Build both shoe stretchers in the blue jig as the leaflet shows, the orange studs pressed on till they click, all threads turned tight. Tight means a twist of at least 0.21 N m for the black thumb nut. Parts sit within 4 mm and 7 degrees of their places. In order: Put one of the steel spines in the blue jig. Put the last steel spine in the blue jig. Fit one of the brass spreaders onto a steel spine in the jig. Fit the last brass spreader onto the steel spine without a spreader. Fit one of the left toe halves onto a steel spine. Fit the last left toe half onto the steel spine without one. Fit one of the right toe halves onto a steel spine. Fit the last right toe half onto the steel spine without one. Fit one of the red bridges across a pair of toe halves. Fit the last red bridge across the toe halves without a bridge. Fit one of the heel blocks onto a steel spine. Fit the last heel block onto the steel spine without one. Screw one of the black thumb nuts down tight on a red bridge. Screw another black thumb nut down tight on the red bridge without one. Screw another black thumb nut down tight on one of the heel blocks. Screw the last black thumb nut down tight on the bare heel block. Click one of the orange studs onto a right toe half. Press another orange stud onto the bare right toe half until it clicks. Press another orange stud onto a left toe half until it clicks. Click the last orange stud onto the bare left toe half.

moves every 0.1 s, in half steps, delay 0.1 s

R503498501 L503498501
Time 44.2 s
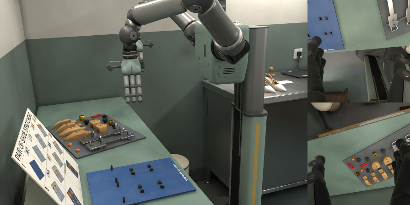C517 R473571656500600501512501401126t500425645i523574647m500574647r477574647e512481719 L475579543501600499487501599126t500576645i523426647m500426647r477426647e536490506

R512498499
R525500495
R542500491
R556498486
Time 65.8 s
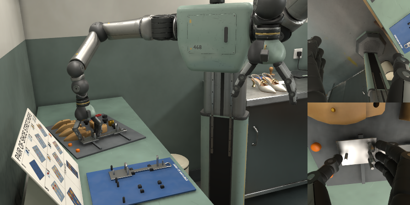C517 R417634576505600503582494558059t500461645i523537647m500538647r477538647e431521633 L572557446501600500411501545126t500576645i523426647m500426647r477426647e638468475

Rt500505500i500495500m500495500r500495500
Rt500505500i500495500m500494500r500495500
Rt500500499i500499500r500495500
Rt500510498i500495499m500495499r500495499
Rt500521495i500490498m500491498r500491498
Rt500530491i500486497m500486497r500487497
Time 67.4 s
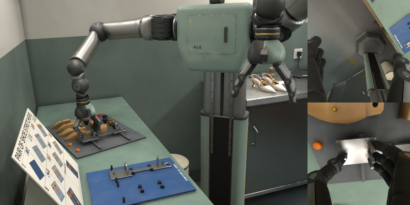C517 R418630575504600504582495558048t500466645i523532647m500533647r477531647e431520634 L572557446501600500411501545126t500576645i523426647m500426647r477426647e638468476

R528460452501504497500
R537468431501506497500
R546476415502506499500
R552484409502506499500
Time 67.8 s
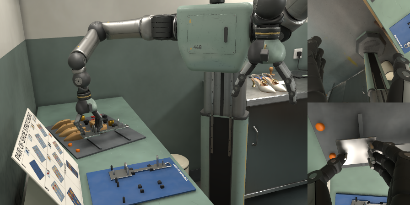C517 R424623564504600503584495555048t500466645i523532647m500533647r477531647e427519625 L572557446501600500411501545126t500576645i523426647m500426647r477426647e638468475

R552490409502508499500e474488402
R552490409501508497500e479486398
R552490406499508498500e488488397
R552490406499508498500e492492396
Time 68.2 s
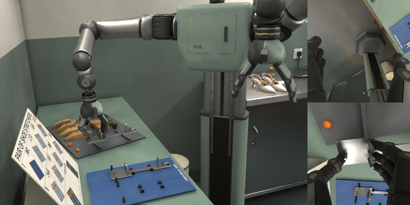C517 R434622543505600503586494550048t500466645i523532647m500533647r477531647e423517604 L572557446501600500411501545126t500576645i523426647m500426647r477426647e638468476

R550490407501506497500
R552492406502506499500
R552492409500508500500
R552490409499508498500
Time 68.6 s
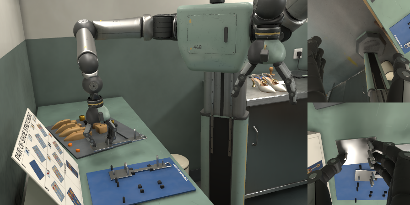C517 R445621522504600503589495545048t500466645i523532647m500533647r477531647e424517581 L572557446501600500411501545126t500576645i523426647m500426647r477426647e638468476

R552490409499508498500
R549490408499506498500e533498400 Le497500499
R550492407499506498500
R549492408500508500500
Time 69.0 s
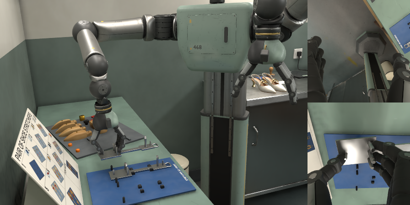C517 R455620502505600502591495540048t500466645i523532647m500533647r477531647e431517561 L572557446501600500411501545126t500576645i523426647m500426647r477426647e638467476

R552492409502508499500
R548496411499508498500
R546504415499506498500
R542516423499506498500
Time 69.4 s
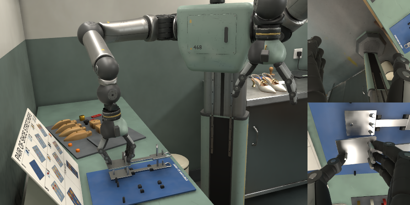C517 R466620481505600502594495534048t500466645i523532647m500533647r477531647e442519542 L572557446501600500411501545126t500576645i523426647m500426647r477426647e638467476

R534528440499504498500
R522536461500504500500
R509536482
R504530492
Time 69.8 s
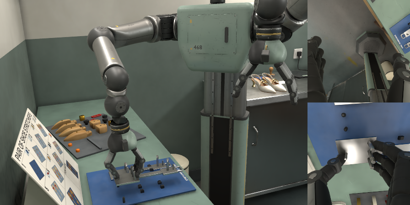C517 R473627469505600502595495531048t500466645i523532647m500533647r477531647e452525532 L572557445501600500411501545126t500576645i523426647m500426647r477426647e639467476

R501516502
hold
R499496506499500498500
hold
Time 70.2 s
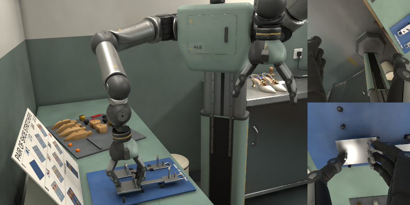C517 R473631468505600502595495531048t500466645i523532647m500533647r477531647e452526532 L572557446501600500411501545126t500576645i523426647m500426647r477426647e639467476

hold
hold
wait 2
R499496506
hold
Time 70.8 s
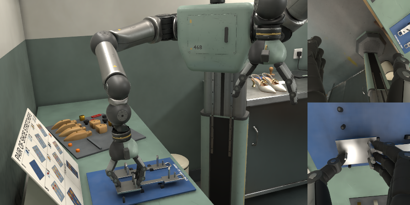C517 R473631469505600502595495531048t500466645i523532647m500533647r477531647e452526532 L572557446501600500411501545126t500576645i523426647m500426647r477426647e639467476

hold
R499494503
hold
R499498503501500497500
R501504504500500493500
